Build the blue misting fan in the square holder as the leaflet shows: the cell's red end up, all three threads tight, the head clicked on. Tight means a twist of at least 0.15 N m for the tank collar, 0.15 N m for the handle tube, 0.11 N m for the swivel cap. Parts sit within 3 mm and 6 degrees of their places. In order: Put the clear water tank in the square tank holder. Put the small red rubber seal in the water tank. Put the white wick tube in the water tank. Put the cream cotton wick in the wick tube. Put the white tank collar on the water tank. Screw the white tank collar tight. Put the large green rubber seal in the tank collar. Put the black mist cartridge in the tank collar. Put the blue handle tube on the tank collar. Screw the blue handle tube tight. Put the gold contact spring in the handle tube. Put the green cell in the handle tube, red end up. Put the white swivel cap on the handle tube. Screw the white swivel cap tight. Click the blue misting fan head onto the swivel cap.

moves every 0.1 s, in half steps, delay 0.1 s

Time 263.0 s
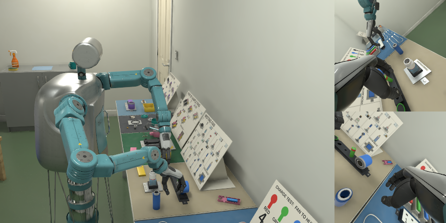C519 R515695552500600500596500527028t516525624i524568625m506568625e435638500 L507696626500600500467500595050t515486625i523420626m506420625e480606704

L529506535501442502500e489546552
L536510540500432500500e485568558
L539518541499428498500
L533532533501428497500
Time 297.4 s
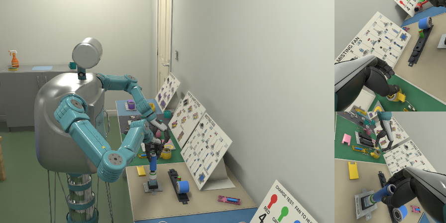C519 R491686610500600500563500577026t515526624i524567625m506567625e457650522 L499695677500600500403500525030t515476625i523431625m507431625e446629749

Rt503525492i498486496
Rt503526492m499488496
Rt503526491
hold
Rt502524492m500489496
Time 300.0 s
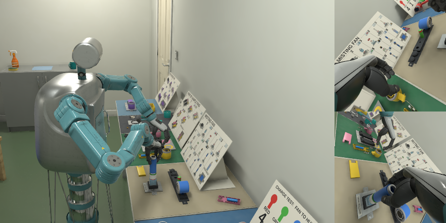C519 R491690610500600500565500576025t515526624i524567626m506567625e455652522 L499695677500600500403500525030t515476625i523431625m507431625e446629749

R500502500500540500500
R500502500500562500500
R498502501500584500500t502521494
R500502500499600498500
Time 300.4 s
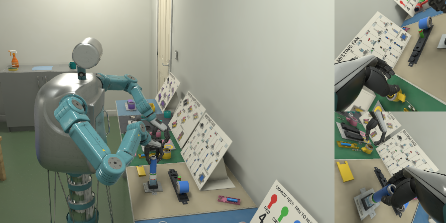C519 R491690610500600500583500556025t515526624i524567626m506567625e455656526 L499695677500600500403500525030t515476625i523431625m507431625e446629749

R500502500499606498500i499489497m500491497
R500502500499584498500t502520494m500492497e510534583
R498500501498542501500
R500500500498512501500
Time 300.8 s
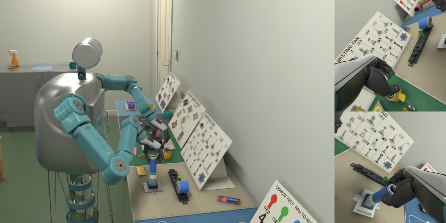C519 R491690610500600501599500488025t515526624i524567626m506567625e457666545 L499695678500600500403500525030t515476625i523431625m507431625e446629749

hold
hold
hold
Rt501513497i498493498m500494498
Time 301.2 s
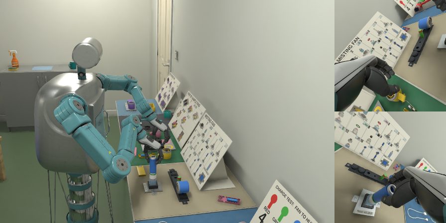C519 R491690610500600500599500486025t515526624i525567626m506567625e457666545 L499695677500600500403500525030t515476625i523431625m507431625e446629749

R500500500500498500500t500503500i500498500m500499500
R500500500500492500500t500499500i500501500m500501500
R500502500500484500500t500499500i500502500m500502500
R500502500500468500500t500499500i500502500m500502500
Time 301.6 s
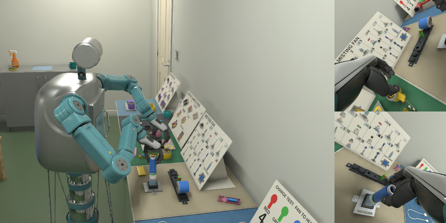C519 R491690610500600500600500490029t515524625i525568626m506568626e457665544 L499695677500600500403500525030t515476625i523431625m507431625e446629749

R502500499500450500500t500498500i500503500m500503500
R502500499500426500500t500494500i500506500m500507500
R500500500500408500500m500506500
R497500499501398502500t500497500m500503500e493440419
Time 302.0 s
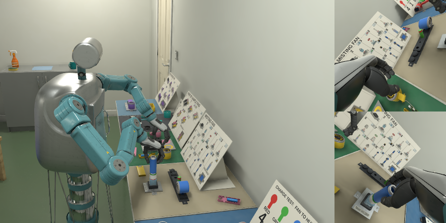C519 R491690610500600499597500524034t515522625i525571626m506571626e456662535 L499695677500600500403500525030t515476625i523431625m507431625e446629749

R499500498501396502500
R500500500503396501500
R500500500503398501500
R502498499501398502500i499500500
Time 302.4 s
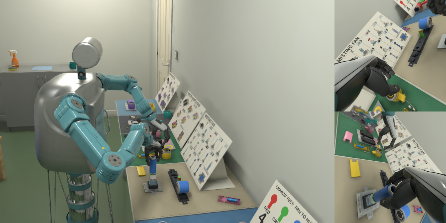C519 R491690610500600499556501583041t515519625i524575626m506574626e456650522 L499695677500600500403500525030t515476625i523431625m507431625e446629749

R502498499501396502500
R501498502501396502500
R499500503501396502500
R499500503501396502500
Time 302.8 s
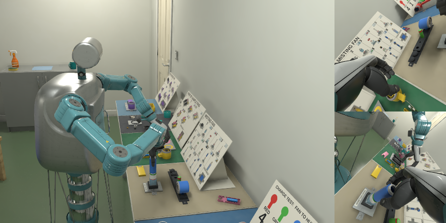C519 R491690610501600500476501597041t515519625i523575626m506574626e465643528 L499695677500600500403500525030t515476625i523431625m507431625e446629749

R500500500501396502500
R500498500500396500500
R500500500498396501500
R500500500497396499500
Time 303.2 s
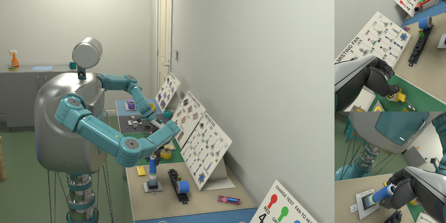C519 R491690610500600501416499554041t515519625i523575626m506574626e474641545 L499695677500600500403500525030t515476625i523431625m507431625e446629749

R500500500497404499500e533464575
R500500500497438499500
hold
hold
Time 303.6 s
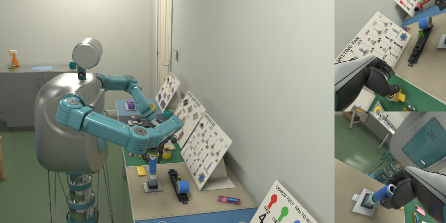C519 R491690610500600501400500502041t515519625i523575626m506574626e478637555 L499695678500600500403500525030t515476625i523431625m507431625e446629749

hold
R500500500
Rt500506500i500494500m500495500
hold
R500500500500504500500t500506500i500494500m500495500
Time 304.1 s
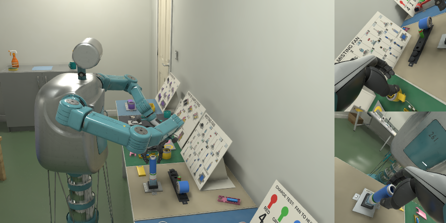C519 R491690610500600500400500502036t515521625i523572626m506572626e478637555 L499695677500600500403500525030t515476625i523431625m507431625e446629749

R500500500500510500500t500506500i500494500m500494500
R500500500500522500500t500501500i500498500m500499500
R500500500500540500500t501514496i499493498m500494498e492502468
R500502500500562500500t503525491i499488496m500490495
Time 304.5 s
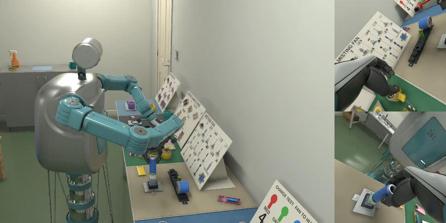C519 R491690610500600500401500514029t515524625i524568626m506568626e478637552 L499695677500600500403500525030t515476625i523431625m507431625e446629749

R500502500500584500500t504528490i498486496m500488495
R500502500502598499500t504528490i498485495m500487495e467514414
R499500498502604499500t504533487i497482494m499485494
R499500498502604499500t505536484i497480493m499483493
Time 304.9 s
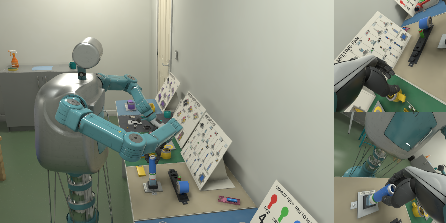C519 R491690610500600500427501569025t515527624i524567625m506567625e471640536 L499695677500600500403500525030t515476625i523431625m507431625e446629749

R500502500502602499500t505535485
R503502501502602499500t505533486i497482494m500485494
R500502500502600499500t505531488i498483494m500486494
R500502500500598500500t504527490i498485495m500488495
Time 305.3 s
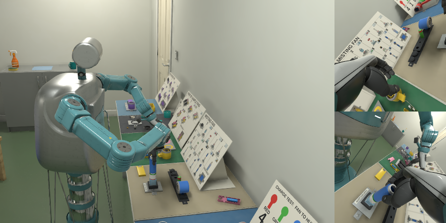C519 R491690610501600500493501600024t515528624i524567625m505567625e462640522 L499695677500600500403500525030t515476625i523431625m507431625e446629749

R500502500500598500500t503525491i498486496m500489496
R500502500502600499500t503523492i497487496m500490496
R500502500502602499500t503522492
R501502502502604499500t503522493
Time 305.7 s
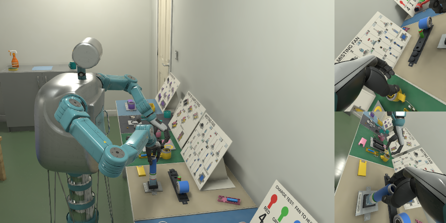C519 R491690610500600500560500580025t515527624i524567625m505567625e458647521 L499695677500600500403500525030t515476625i523431625m507431625e446629749

R503500501500604500500t503525491i498486496e511552561
R502500499499604498500t504530489i498484495m500487495
R500502500497604499500t504531488i498483495
R498500501497590499500t504532487i498483494m500486494
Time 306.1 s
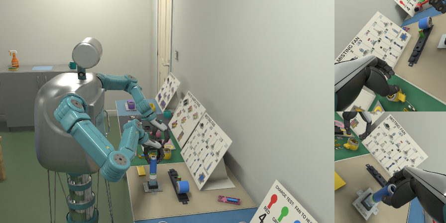C519 R491690610500600501598500518025t515527624i524567625m505567625e460658536 L499695677500600500403500525030t515476625i523431625m507431625e446629749

R498500501497552499500e510520555
hold
Rt504531488
hold
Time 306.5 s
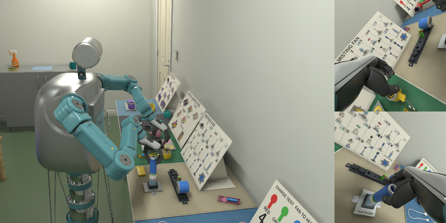C519 R491690610501600500599499486024t515528624i524567625m505567625e461660543 L499695677500600500403500525030t515476625i523431625m507431625e446629749

Rt504526491i498486496m500489496
Rt501511497i499494498m500495498
R502498499500498500500t500499500i500501500m500501500
R502498499500494500500i500501500m500501500
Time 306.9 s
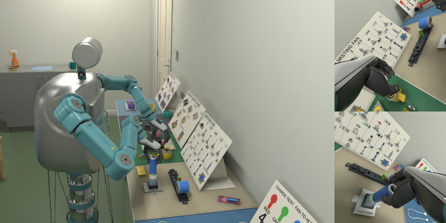C519 R491690610500600500599500486025t515527624i524567625m505567625e461660543 L499695677500600500403500525030t515476625i523431625m507431625e446629749

R500500500500488500500t500499500i500502500m500502500
R500500500500472500500t500499500i500502500m500502500
R500500500500454500500t500496500i500504500m500504500
R500500500501430502500t500493500i500506500m500507500
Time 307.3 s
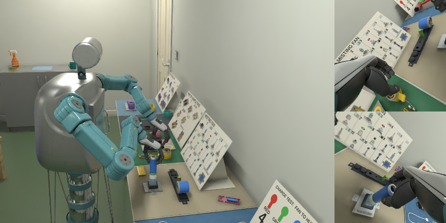C519 R491690610501600500600499501031t515525624i524570625m505570625e460658537 L499695677500600500403500525030t515476625i523431625m507431625e446629749

R500502500499410503500t500494500i500503500m501505500
R499500498500400500500t500497500m501502500e490442421
R497500499501398502500
R500500500501398502500
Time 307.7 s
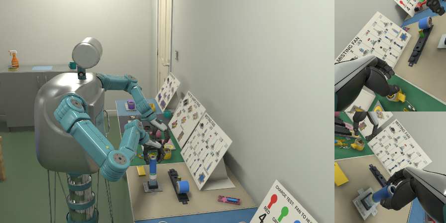C519 R491690610500600499579500561041t515519624i524574625m506575625e459647522 L499695677500600500403500525030t515476625i523431625m507431625e446629749

R500498500503400501500
R502498499503402501500
R502498499501402502500
R501500502501400502500
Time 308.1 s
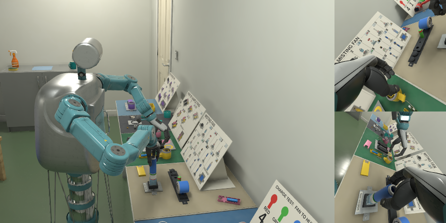C519 R491690610501600499528501596041t515519624i524574625m506575625e461640520 L499695677500600500403500525030t515476625i523431625m507431625e446629749

R501498502501398502500
R501498502501396502500
R499498503501396502500
R498500501501396502500
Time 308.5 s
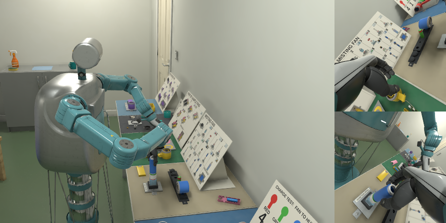C519 R491690610500600500448500586041t515519624i524574625m506575625e471638533 L499695677500600500403500525030t515476625i523431625m507431625e446629749

R500500500498396501500
R500500500497396499500e536482591
R500500500497396499500
R499500498497422499500
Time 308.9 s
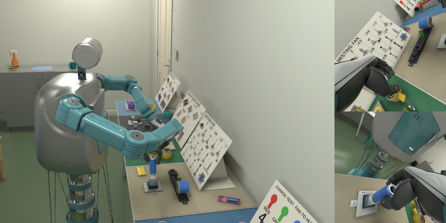C519 R491690610500600501404499528041t515519624i524574625m506575625e478636551 L499695677500600500403500525030t515476625i523431625m507431625e446629749

R499500498497462499500
hold
hold
hold
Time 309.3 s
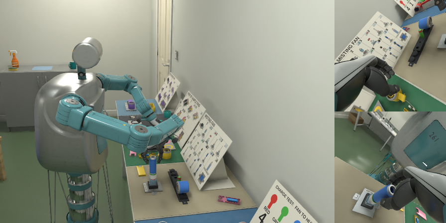C519 R491690610500600500400500502041t515519624i524574625m506575625e479635555 L499695677500600500403500525030t515476625i523431625m507431625e446629749

Rt501504500i499497500m500497500
R500502500500502500500t501509500i499495500m500492500
R500502500500508500500t500510500m500490500
R500500500500516500500t500504500i500495500m500496500
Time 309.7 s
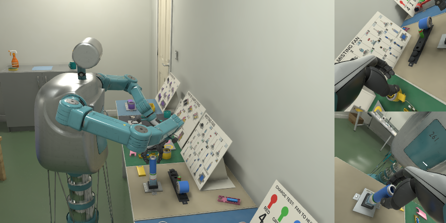C519 R491690610500600500400500503032t515524624i524571625m506570625e479635555 L499695677500600500403500525030t515476625i523431625m507431625e446629749

R500500500500532500500t500497500i500495500m500501500
R500500500500550500500e489504459
R500500500500574500500t502516496i499494498m500492497
R500502500500592500500t503533489i498489496m499484494
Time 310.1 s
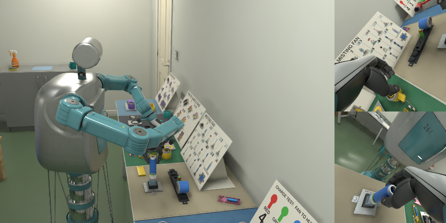C519 R491690610500600500405500531031t515522624i524566625m506569625e476637547 L499695677500600500403500525030t515476625i523431625m507431625e446629749

R500502500502600499500t504536486i498486495m499481493e463512411
R500502500502602499500t504537484i498484494m499479491
R502502499502604499500t504539482i498482493m500477490
R502502499502604499500
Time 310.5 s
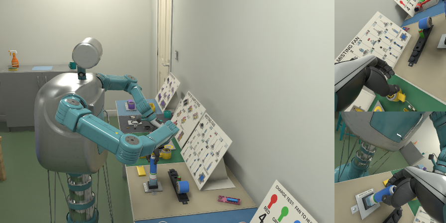C519 R491690610500600499449501586023t516529623i523564624m506569625e468639529 L499695677500600500403500525030t515476625i523431625m507431625e446629749

R500502500502602499500t503537483i498483494
R498502501503598501500t503534485i498486495m498479491e460512457
R498502501502598499500t502530488i498489496m498482493
R500502500500598500500t503526490i497491497m498484494e472538491
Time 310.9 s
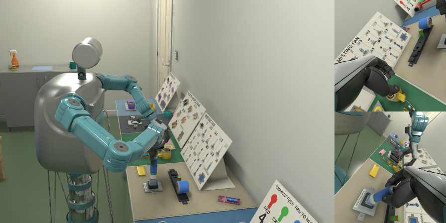C519 R491690610500600500519500598023t515528624i525563624m507569625e460641520 L499695677500600500403500525030t515476625i523431625m507431625e446629749

R502502499500600500500t502524492i498492498
R502502499502604499500t502523492i498493498
R502502499501604497500t502522493
R502502499500604500500t502521493m500485495e517550569
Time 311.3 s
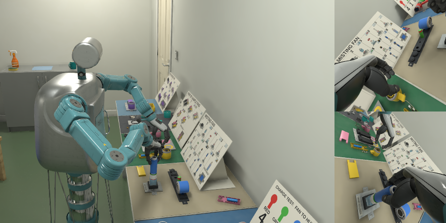C519 R491690610500600500580500560023t515528624i524564624m506569625e458651525 L499695677500600500403500525030t515476625i523431625m507431625e446629749

R502502499500604500500t502523492i498492497m500484494
R500502500497602499500t502525491i498491497m500483493e522544595
R498502501497572499500t502527490i498489497m499482493
R498500501497532499500t502530488i498488496m499481492
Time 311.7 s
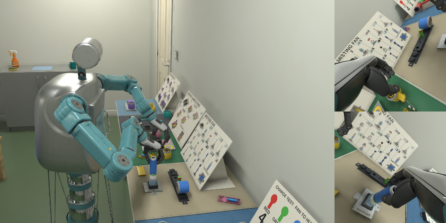C519 R491690610500600501600500493024t516528624i523564624m506569625e461660541 L499695677500600500403500525030t515476625i523431625m507431625e446629749

Rt502529489
Rt501522493i499492498m500485494
Rt501520494i499494498
Rt501519494m501486495
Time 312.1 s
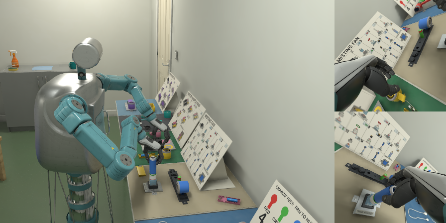C519 R491690610500600500599500486023t515528624i523564625m505569625e462660542 L499695677500600500403500525030t515476625i523431625m507431625e446629749

Rt500510498i500497499m500493498
Rt500501500i500499500m499500500
R502500499500496500500t500499500i500501500m499501500
R500500500500490500500i499502500m500502500
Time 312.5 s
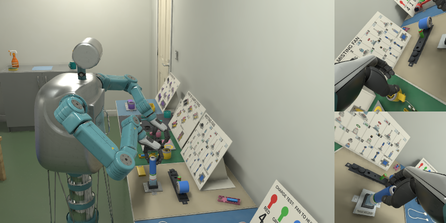C519 R491690610500600500599500486025t515526624i524564625m505569626e462660543 L499695677500600500403500525030t515476625i523431625m507431625e446629749

R500500500500476500500t500499500i500502500m500502500
R500500500500460500500t500498500i500503500m500502500
R500500500500438500500t500493500i500507501m501506500
R500500500500416500500t500493500e488452422
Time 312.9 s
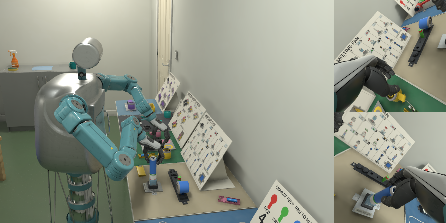C519 R491690610500600500600500503029t515525624i523567625m505572626e461658538 L499695677500600500403500525030t515476625i523431625m507431625e446629749

R500500500501402502500t500495500i500505500m501502499
R500500500501396502500t500499500
R500500500501396502500m500498500
R502498499503400501500
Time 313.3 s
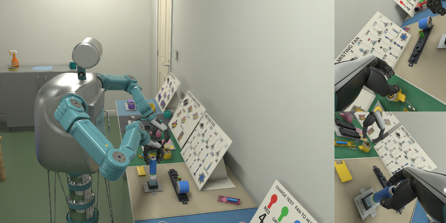C519 R491691610500600499570501571040t515519624i523573625m506575625e459645521 L499695677500600500403500525030t515476625i523431625m507431625e446629749

R502498499503402501500
R500498500503404501500e528456509
R500500500501404502500
R503500501501402502500
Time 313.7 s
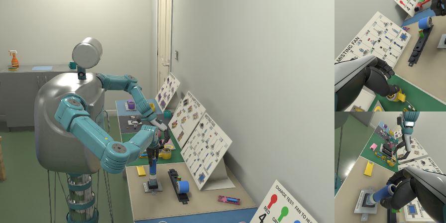C519 R491690610501600500508500600040t515519624i523574625m506574626e464636522 L499695677500600500403500525030t515476625i523431625m507431625e446629749

R501500502501398502500
R499498503500396500500
R498498501500396500500
R500498500498396501500
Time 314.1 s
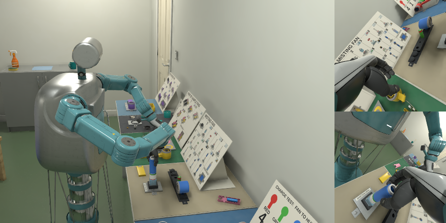C519 R491690610500600501439500579040t515519624i523574625m506574626e472637536 L499695677500600500403500525030t515476625i523431625m507431625e446629749

R500500500498396501500e540480591
R500500500498396501500
R500498500497410499500e525476577
R500500500497446499500
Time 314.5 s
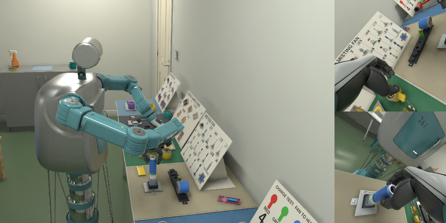C519 R491690610499600501402499517040t515519624i523574625m506574626e479633553 L499695677500600500403500525030t515476625i523431625m507431625e446629749

hold
hold
hold
Rm500498500
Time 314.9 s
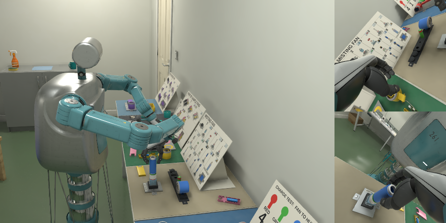C519 R491690610500600500400500502040t515519624i523574625m506574626e479633555 L499695677500600500403500525030t515476625i523431625m507431625e446629749

R500500500500502500500t500506501i500495501m500495500
R500500500500506500500t500510501i500491501m500495500
R500500500500514500500t500504500i500494500m500495500
R500500500500532500500t500506500i500494500m500495500
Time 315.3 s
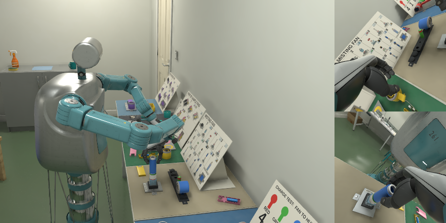C519 R491690610500600500400500505030t515525625i524569626m506570626e479633554 L499695677500600500403500525030t515476625i523431625m507431625e446629749

R500500500500552500500t501510498i500494499m500496499
R500500500500574500500t503527492i499487497m500490496
R500502500500592500500t505540483i497481493m500484492e473506418
R500502500502602499500t505535485i497482493m500485493
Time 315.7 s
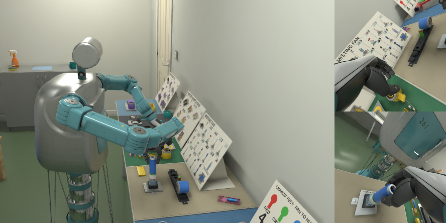C519 R491690610500600500408500538027t515526625i524567626m506568626e477635547 L499695677500600500403500525030t515476625i523431625m507431625e446629749

R499502498502604499500t504530488i497484494m499487494
R499502498502602499500t504528490i498484495m499488495
R502500499500602500500t504527491i498485496e460490428
R500500500500598500500m500489496
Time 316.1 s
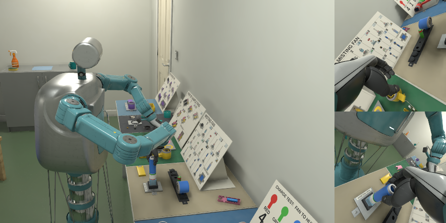C519 R491691610500600500466500594026t515527624i524567625m506567625e467635525 L499695677500600500403500525030t515476625i523431625m507431625e446629749

R500502500502592499500t504526491i498486496m500490496e468500455
R500502500502590499500t503525492
R500502500500590500500t503524492i498487496m500491497
R500502500499592498500t503525492i498486496
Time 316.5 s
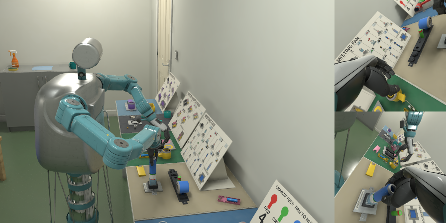C519 R491691610500600500532500595026t515527624i524568626m506567625e462636519 L499695677500600500403500525030t515476625i523431625m507431625e446629749

R501502502501598497500m499490497
R501500502502602499500t504526491m499489496
R503500501500604500500
R502502499499606498500
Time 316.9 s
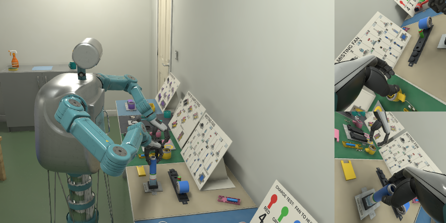C519 R491691610500600501586500552026t515527624i524568626m506567625e462647526 L499695677500600500403500525030t515476625i523431625m507431625e446629749

R500502500499606498500t504527491i498485496
R498500501497586499500i498484495
R498500501497546499500
hold
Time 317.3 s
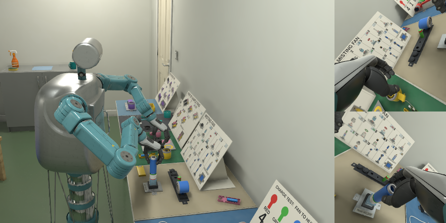C519 R491691610500600501600500493026t515527624i525568626m506567625e464656539 L499695677500600500403500525030t515476625i523431625m507431625e446629749

R499502498498502501500t504525492i497486496m500490496
Rt503519495i497489497m500493498
R500500500
Rt502514497i499492498m500495498
